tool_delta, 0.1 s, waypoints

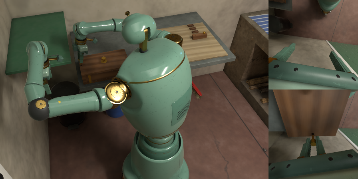R -348 998 1219, -17 98 -11, 50 -2 -87, 17. L -443 896 912, 0 100 0, 18 0 -98, 110. Base. Camera 1124, -1 72 69, 100 2 0

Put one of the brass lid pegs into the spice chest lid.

R500500502505500526484 L500500500 B500500500
